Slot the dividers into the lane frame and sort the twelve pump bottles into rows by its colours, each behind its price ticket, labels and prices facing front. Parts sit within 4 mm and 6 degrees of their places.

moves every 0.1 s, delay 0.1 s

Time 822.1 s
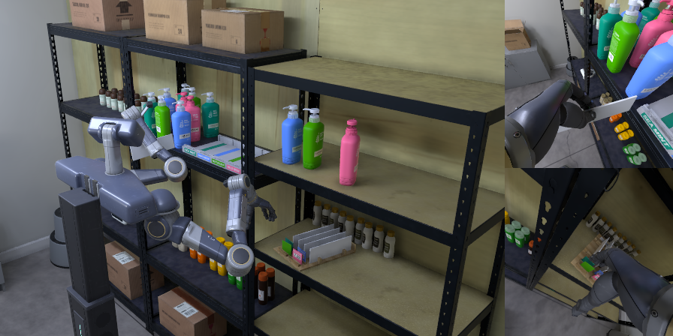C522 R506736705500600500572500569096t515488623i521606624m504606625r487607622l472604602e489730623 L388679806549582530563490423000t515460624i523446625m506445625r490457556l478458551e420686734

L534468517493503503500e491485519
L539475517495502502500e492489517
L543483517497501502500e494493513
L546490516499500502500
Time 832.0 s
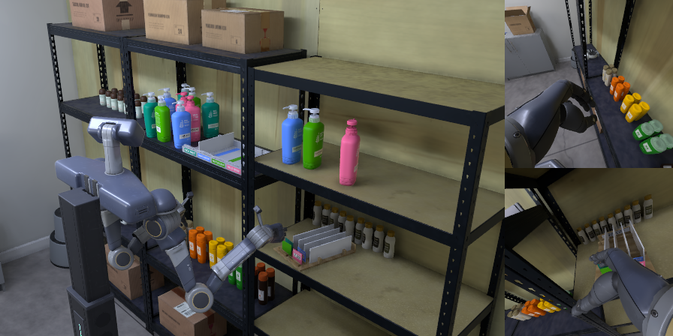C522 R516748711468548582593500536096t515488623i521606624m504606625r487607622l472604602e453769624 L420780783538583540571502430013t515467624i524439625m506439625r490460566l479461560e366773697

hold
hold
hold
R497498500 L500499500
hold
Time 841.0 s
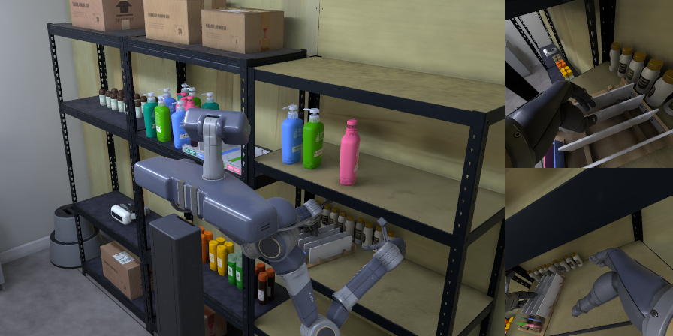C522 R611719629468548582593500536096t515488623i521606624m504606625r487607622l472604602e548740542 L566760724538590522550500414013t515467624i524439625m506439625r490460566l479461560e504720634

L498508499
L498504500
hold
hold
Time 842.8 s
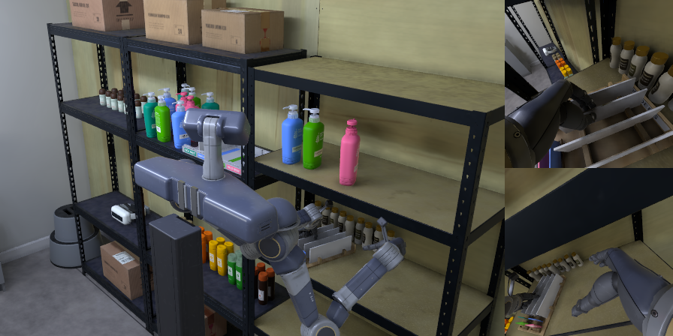C522 R611719629468548582593500536096t515488623i521606624m504606625r487607622l472604602e548740542 L566764725538590522550500414002t515462625i524445626m506445625r490460566l479461560e503721634

Lt500495498i499503498m500501499
Lt501487495i498505497m500503497r500500497l500500498
Lt502481493i498507498m499504497l501500497
Lt502483494i498507498m499506497r500500497
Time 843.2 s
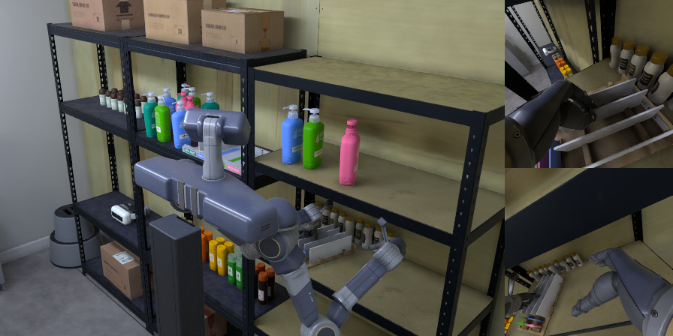C522 R611719629468548582593500536096t515488623i521606624m504606625r487607622l472604602e548740542 L566764724538590522550500414000t515462624i523447625m507446625r490460565l479461559e503721634

Li498508497r500500497l501499497
Lt502485495r500500497
Ll500500498
Lr500500497l500500498
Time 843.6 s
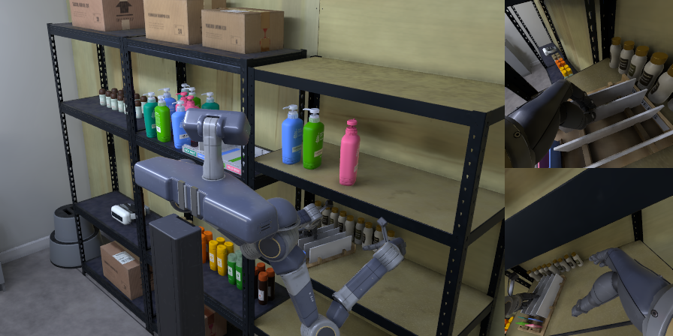C522 R611719629468548582593500536096t515488623i521606624m504606625r487607622l472604602e548740542 L566764725538590522550500414000t515461624i523447626m506446625r490460561l479460555e503721634

hold
R498501497 L498497500t502485494r500499497l500499498
R499504490500502500500 L498491500
R500507481500504500500 L498484499
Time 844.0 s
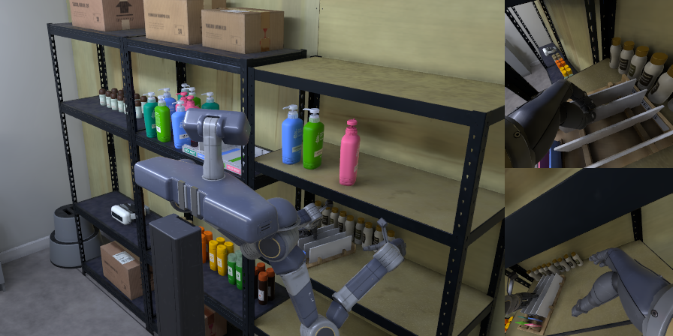C522 R611720627469548582594500535096t515488623i521606624m504606625r487607622l472604602e546741542 L566762725538590522550500414000t515461624i523446626m506446625r490459558l478460553e503720634

R501510474500504500500 L498478499r500499498l500499498
R502514467500505500500 L495476496501500501500
R502517462500506500500 L488478490502500502500
R502518459500506500500 L481482485503500502500i499508497r500498499l500499499
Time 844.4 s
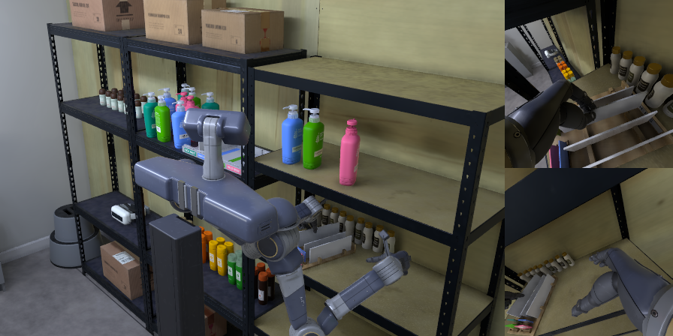C522 R613726613476548584596501527096t515488623i521606624m504606625r487607622l472604602e536745543 L564753723537590523550502414000t515461624i523446626m506446625r490459556l478459551e504719630

R503518457500507500500 L476486482504501503500e488511477
R503519457499507500500 L472488478505501504500
R503520457499507500500 L469488475506501505500
R503519457500507500500 L466488472507502506500
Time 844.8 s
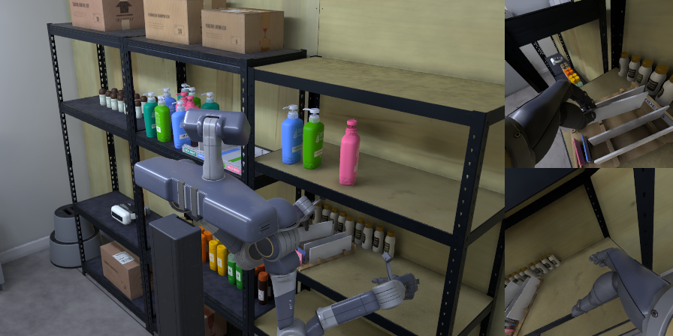C522 R615735594485548586599501516096t515488623i521606624m504606625r487607622l472604602e527747546 L552747713532590530548512413000t515461624i524447626m506446625r490457556l478458551e495726620

R503519457500507499500e492502509 L463488469507502506500
R502518459499506499500e496502510 L459489468507501506500
R502517463499506500500 L456490470507501506500
R502515467500506501500 L454490473507500506500e456520492
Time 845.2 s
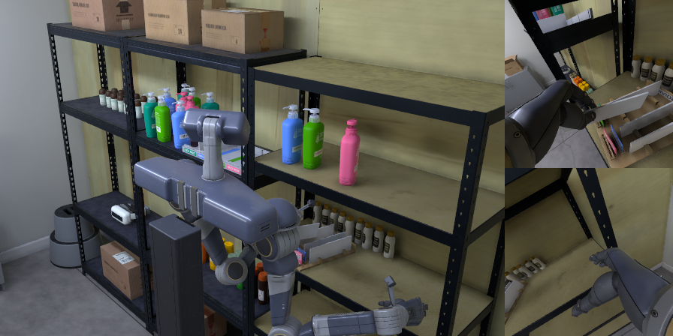C522 R617744576494548587600500506096t515488623i521606624m504606625r487607622l472604602e524748550 L534742700525589539544526414000t515461624i524447626m506446625r490457556l478458551e477737612

R501512472500505500500e502500502 L452490477505498505500
R501509478499503500500 L450491481504497504500
R501508484499503500500 L449491488502495503500e457517521
R500505488 L447492495501493502500e460516533
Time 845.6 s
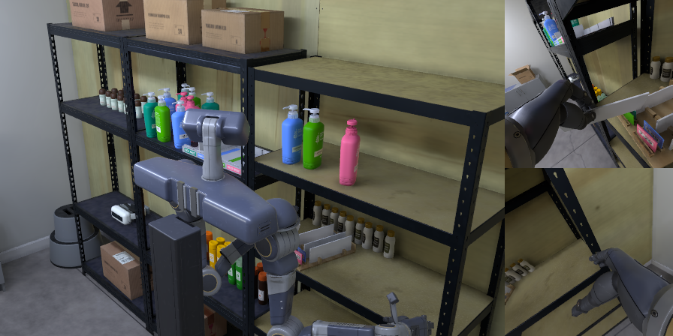C522 R618749565500548588600500500096t515488623i521606624m504606625r487607622l472604602e524748550 L513737692518587546546534418000t515461624i524447626m506446625r490457556l478458551e456745616

L446493500499492500500e461513542
R499499499 L446494506498491499500e464508543
L446495511496490498500
L447492514495490498500
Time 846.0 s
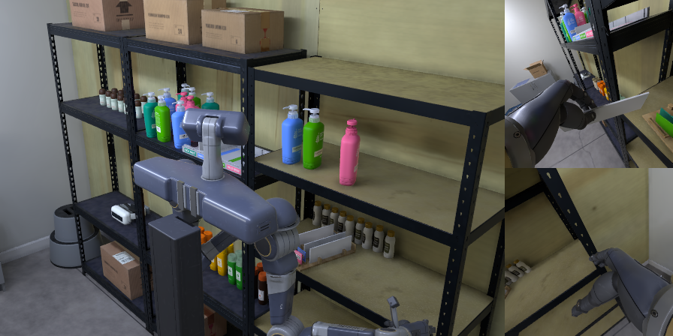C522 R618749564500549587600500500096t515488623i521606624m504606625r487607622l472604602e525748550 L490734694514588546557531424000t515461624i524447626m506446625r490457556l478458551e440749635

L450485516495491497500
L457479517496492497500
L466477515496494498500e553498461
L471475513496496499500e580488459
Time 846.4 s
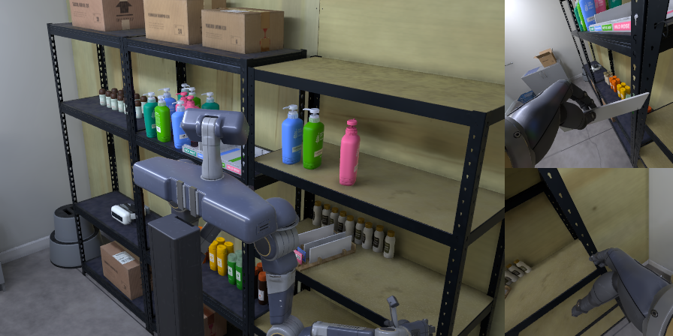C522 R618749564500549587600500500096t515488623i521606624m504606625r487607622l472604602e525748550 L471726702513590541566522428000t515461624i524447626m506446625r490457556l478458551e448749628

L476473512496498499500e593476479
L480470513497499499500e593466506
L482467515498499499500
L483464516498500499500
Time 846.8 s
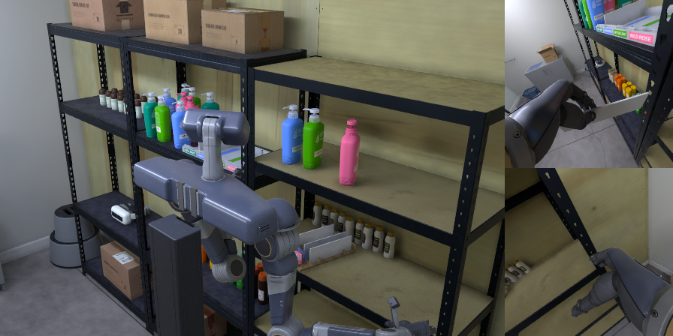C522 R618749564500549587600500500096t515488623i521606624m504606625r487607622l472604602e525748550 L462713707514592536568517429000t515461624i524447626m506446625r490457556l478458551e489734629

L484461516497502499500
L485457516496502499500
L487453516496503499500
L490451519497504498500e518429550
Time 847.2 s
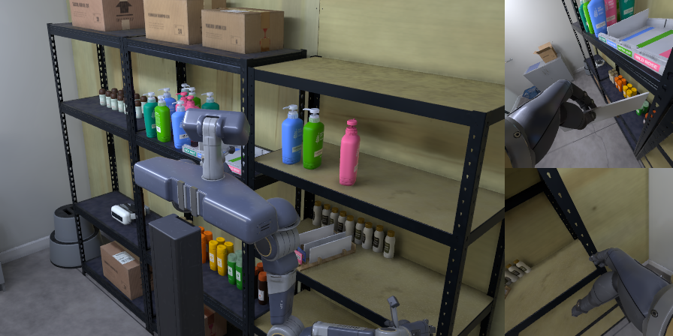C522 R618749564500549587600500500096t515488623i521606624m504606625r487607622l472604602e525748550 L457694714517594529566511426000t515461624i524447626m506446625r490457556l478458551e510705655

L491452524497503498500e511427535
L493456529497502498500e503436526
L496461535498502498500
L499467541499502498500
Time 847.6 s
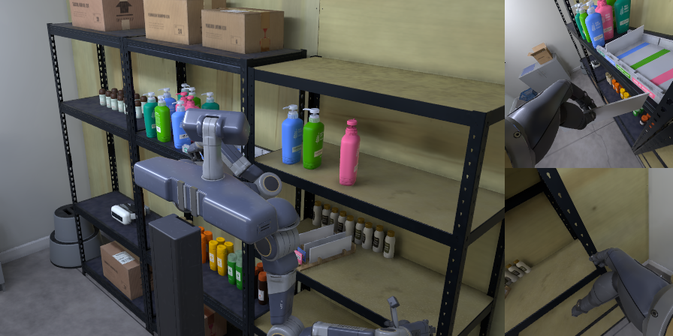C522 R618749564500548587600500500096t515488623i521606624m504606625r487607622l472604602e525748550 L454674727520595524563506423000t515461624i524447626m506446625r490457556l478458551e511677670

L501474546499501497500
L504482549500500497500
L506488551501499497500
L508494551501498497500
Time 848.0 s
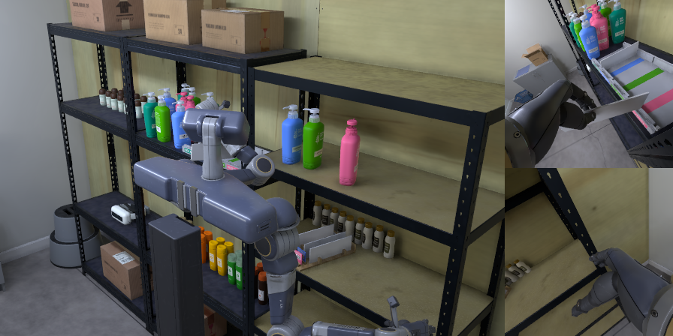C522 R618749564500549587600500500096t515488623i521606624m504606625r487607622l472604602e525748550 L457666749524595522563502422000t515461624i524447626m506446625r490457556l478458551e505668680

L509500551501498497500e487496516
L511504551502498497500e485503518
L511505551503498497500e483505519
L511508551502498497500e482502518
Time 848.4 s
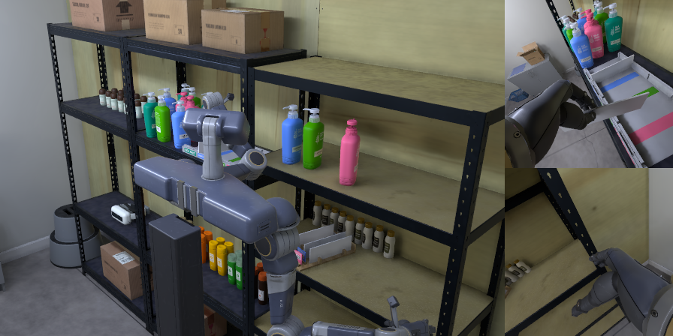C522 R618749564500549587600500500096t515488623i521606624m504606625r487607622l472604602e525748550 L462666772527593524565501424000t515461624i524447626m506446625r490457556l478458551e498667689

L511509550502497497500e482499516
L510508548503497498500
L510508545503498498500
L509510539502498497500
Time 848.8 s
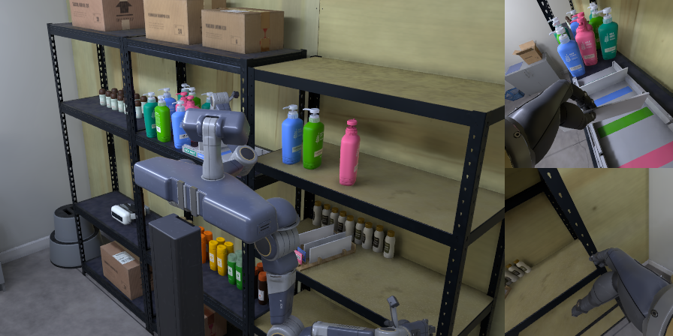C522 R618749564500549587600500500096t515488623i521606624m504606625r487607622l472604602e525748550 L467670794529592527567500426000t515461624i524447626m506446625r490457556l478458551e488665697

L507511532
L505512523502499498500i498509497m500507496
L503514512
L502512503501499499500
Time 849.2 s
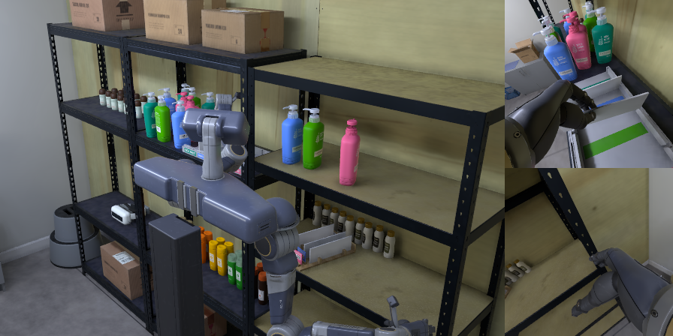C522 R618749564500549587600500500096t515488623i521606624m504606625r487607622l472604602e525748550 L470675805531591528568500427000t515461624i524447626m506446625r490457556l478458551e481665702

hold
L500500498
hold
hold
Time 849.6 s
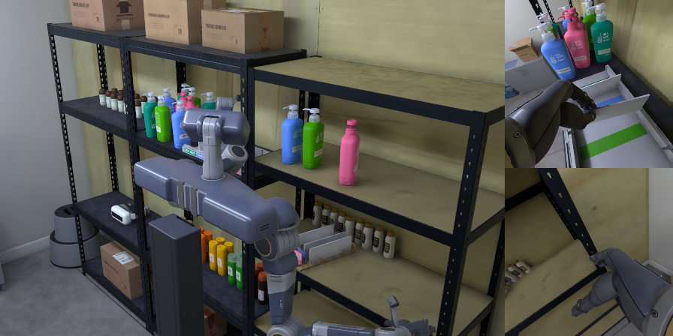C522 R618749564500549587600500500096t515488623i521606624m504606625r487607622l472604602e525748550 L470677805531591529569500428000t515461624i524447626m507446625r490457556l478458551e482667701

hold
hold
R500500499 L500499497
hold
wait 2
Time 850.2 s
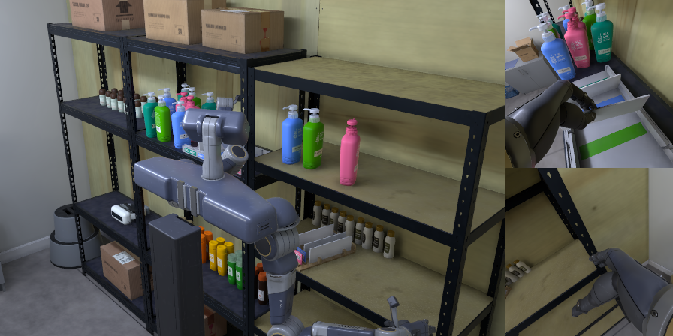C522 R618749564500549587600500500096t515488623i521606624m504606625r487607622l472604602e525748550 L470677805531591529569500428000t515461624i524447626m507446625r490457556l478458551e482667701

hold
R499500499 L499500499501499500500
L499501499502498500500
L500502498502497500500
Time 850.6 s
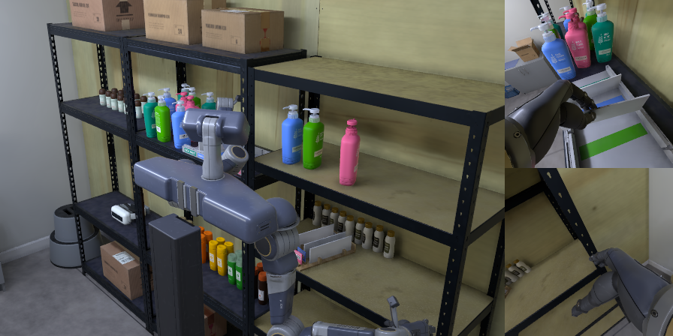C522 R618749564500549587600500500096t515488623i521606624m504606625r487607622l472604602e525748550 L470677805530590531570501429000t515461624i524447626m507446625r490457556l478458551e483668701

L500502498503497500500
L500502499503497500500
L500502499502497499500
L500501499502497499500
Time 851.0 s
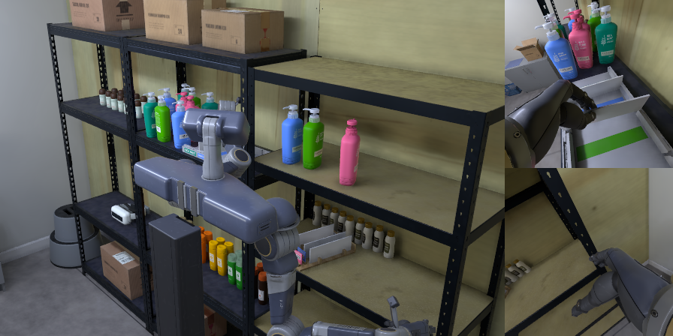C522 R618749564500549587600500500096t515488623i521606624m504606625r487607622l472604602e525748550 L471678805529589535573503432000t515461624i524447626m507446625r490457556l478458551e485671700

L499500498t503485494i497508496
L499500498501499500500
hold
hold
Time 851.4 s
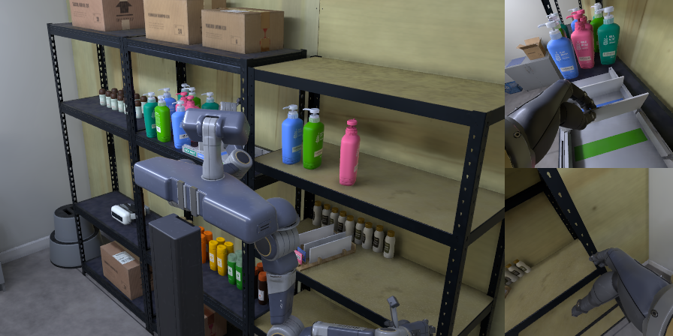C522 R618749564500549587600500500096t515488623i521606624m504606625r487607622l472604602e525748550 L471679805528588537575504434000t515461624i523447625m507447624r490457556l478458551e486672699

hold
L498499498500502500500
hold
L498499497501502501500
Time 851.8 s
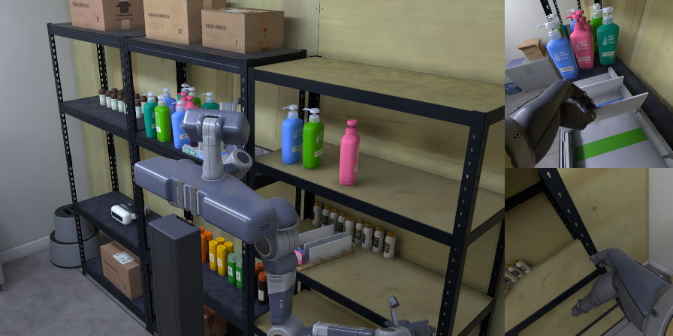C522 R618749564500549587600500500096t515488623i521606624m504606625r487607622l472604602e525748550 L470679805529588537574504432000t515461624i523447625m507447624r490457556l478458551e486672699

L499499497501503501500
L499501498
L499503498
L499504499
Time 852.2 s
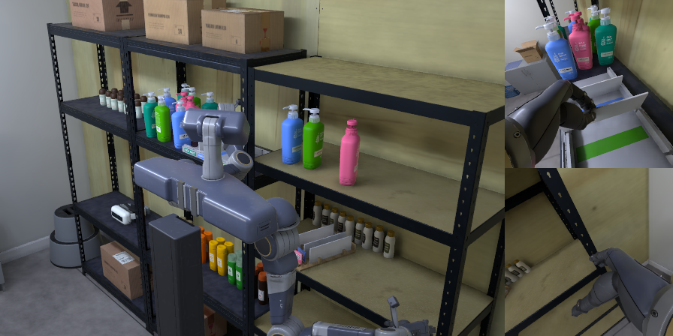C522 R618749564500549587600500500096t515488623i521606624m504606625r487607622l472604602e525748550 L470680804529589537572505431000t515461624i523447625m507447624r490457556l478458551e487673699

L500503499
L500502500
L502502501
L501504501501500499500
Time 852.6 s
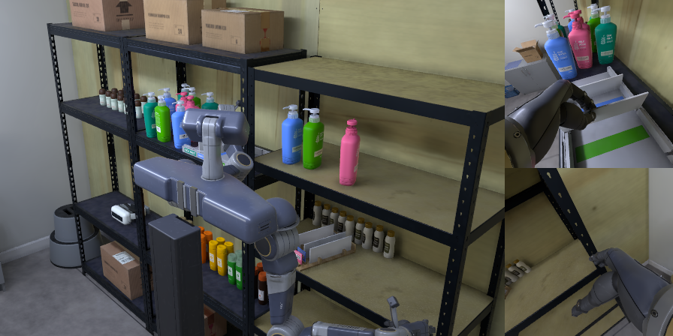C522 R618749564500549587600500500096t515488623i521606624m504606625r487607622l472604602e525748550 L470681805529588537572505431000t515461624i523447625m507447624r490457556l478458551e487674699

L500505500e504501498
L500507499500500499500
L498507498501500499500
hold
